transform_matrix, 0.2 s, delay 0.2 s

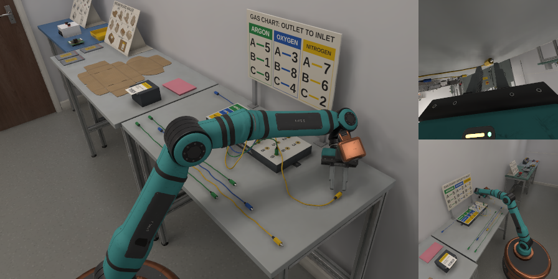R 774 -315 908, -60 -54 -59, 67 -74 0, 26. Base. Camera 20 -823 1717, 41 71 -57, 83 -55 -8
matrix: 0.436 0.670 -0.602 0.774 0.391 -0.743 -0.543 -0.315 -0.811 0.001 -0.586 0.908; gripper: 0.026
base: 0.000 0.000 0.000

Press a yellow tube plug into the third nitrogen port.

matrix: 0.136 0.962 -0.238 0.768 0.455 -0.274 -0.847 -0.315 -0.880 0.006 -0.475 0.970
